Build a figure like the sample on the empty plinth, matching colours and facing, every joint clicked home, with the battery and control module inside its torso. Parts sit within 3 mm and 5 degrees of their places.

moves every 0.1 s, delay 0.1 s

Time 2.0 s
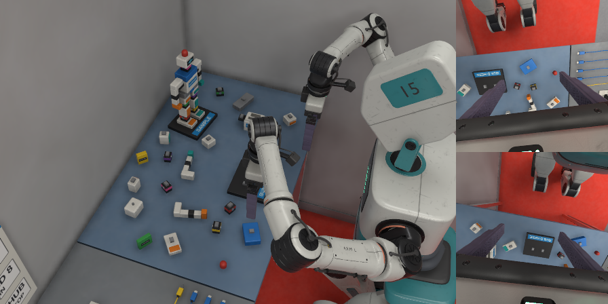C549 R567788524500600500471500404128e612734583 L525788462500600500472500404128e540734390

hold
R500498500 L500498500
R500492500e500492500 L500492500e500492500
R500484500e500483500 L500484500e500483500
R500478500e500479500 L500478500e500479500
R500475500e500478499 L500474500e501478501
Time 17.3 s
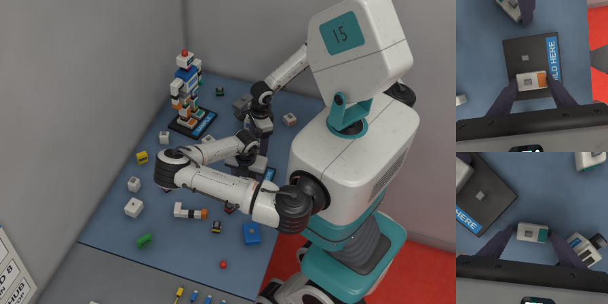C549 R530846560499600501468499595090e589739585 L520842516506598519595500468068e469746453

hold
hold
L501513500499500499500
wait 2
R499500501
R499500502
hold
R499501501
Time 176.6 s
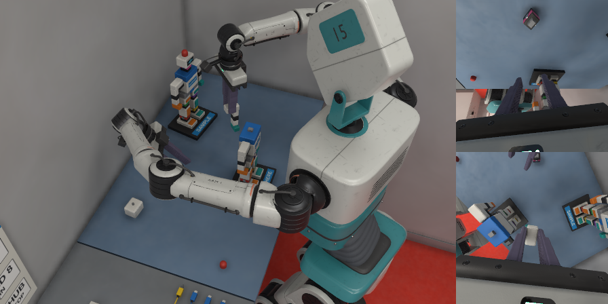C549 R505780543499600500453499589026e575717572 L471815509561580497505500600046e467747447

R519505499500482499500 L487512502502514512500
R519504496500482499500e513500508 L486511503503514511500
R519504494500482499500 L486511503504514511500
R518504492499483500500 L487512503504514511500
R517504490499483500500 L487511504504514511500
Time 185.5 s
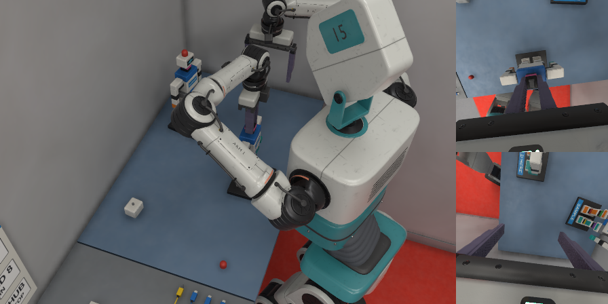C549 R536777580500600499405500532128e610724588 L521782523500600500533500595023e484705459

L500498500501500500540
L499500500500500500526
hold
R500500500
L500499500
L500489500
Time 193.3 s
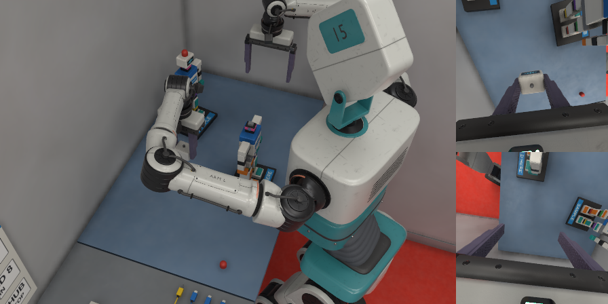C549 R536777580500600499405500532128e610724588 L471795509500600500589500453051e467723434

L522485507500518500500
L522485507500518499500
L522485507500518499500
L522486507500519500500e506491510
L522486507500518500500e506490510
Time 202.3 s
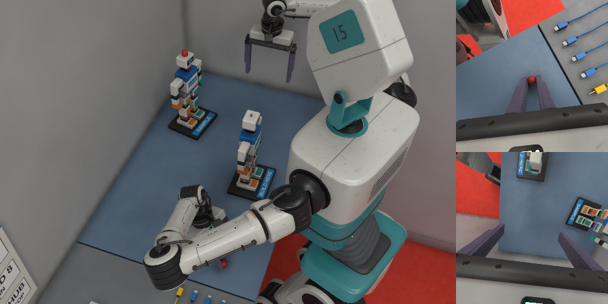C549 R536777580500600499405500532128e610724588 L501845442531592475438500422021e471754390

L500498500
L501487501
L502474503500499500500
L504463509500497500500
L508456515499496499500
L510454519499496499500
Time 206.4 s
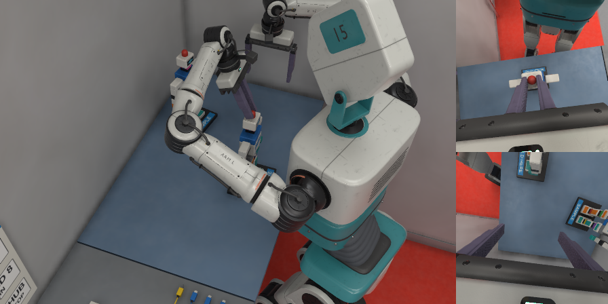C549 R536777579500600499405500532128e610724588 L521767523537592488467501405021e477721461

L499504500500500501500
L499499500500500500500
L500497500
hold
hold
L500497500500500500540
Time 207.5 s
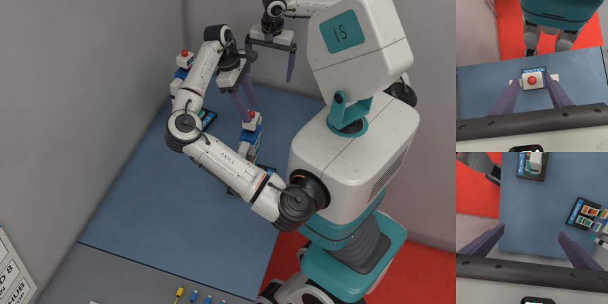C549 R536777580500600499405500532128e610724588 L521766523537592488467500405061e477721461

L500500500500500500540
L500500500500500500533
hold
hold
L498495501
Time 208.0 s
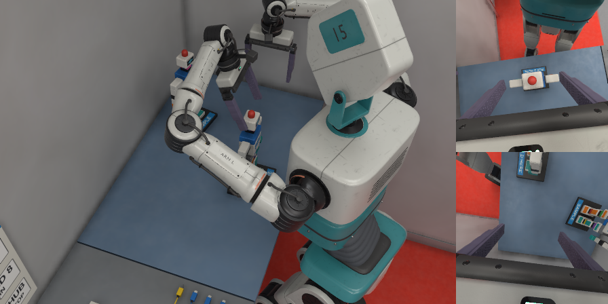C549 R536777580500600499405500532128e610724588 L521766523537592488467501405128e477721461

L494486502500499500500
L489481499500496501500
L483483493500492502500
L477488485501488503500
L472494476501485504500e484492461
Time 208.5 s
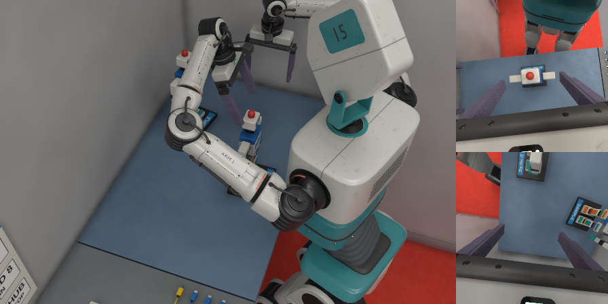C549 R536777580500600499405500532128e610724588 L516760522536593490474500404128e477718458

L470499469501484505500
L469503466500484505500
L470507466499484504500
L471509465499484504500
L471510464499484505500
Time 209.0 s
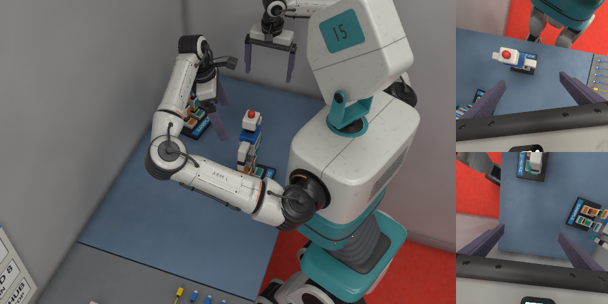C549 R536777580500600499405500532128e610724588 L500760506529596502504500400128e469717434

L472511464498484505500e498505455
L473511465498484505500e501505458
L475510467498485504500e502507462
L478508471498487503500
L483505478498490503500
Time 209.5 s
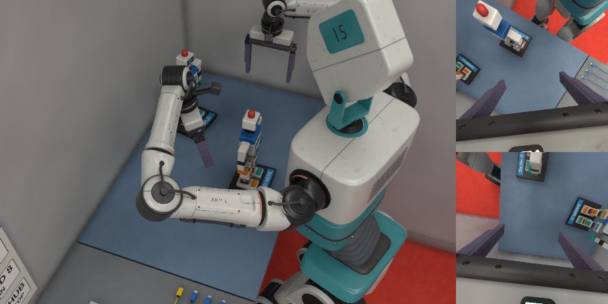C549 R536777580500600499405500532128e610724588 L485765486519598508534500406128e468721409

L489503487499494502500
L495501495499498501500
hold
hold
hold
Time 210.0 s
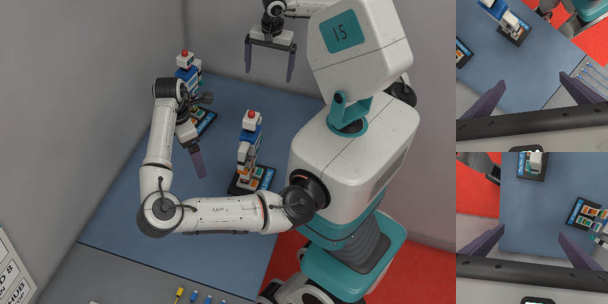C549 R536777580500600499405500532128e610724588 L480767480516598508544500410128e469723403

hold
hold
hold
hold
hold
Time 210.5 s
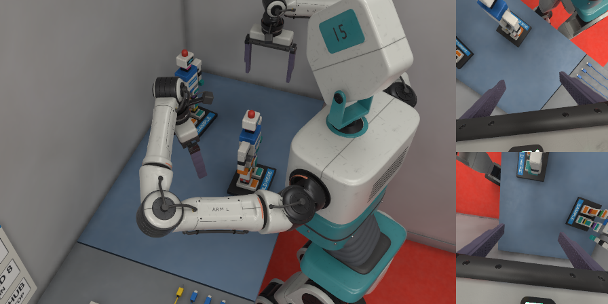C549 R536777580500600499405500532128e610724588 L480767480516598507544500410128e468723403

hold
hold
hold
hold
hold
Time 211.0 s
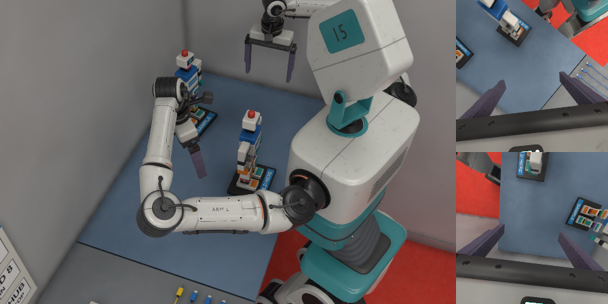C549 R536777580500600499405500532128e610724588 L480767480516598507544500410128e468723403

done
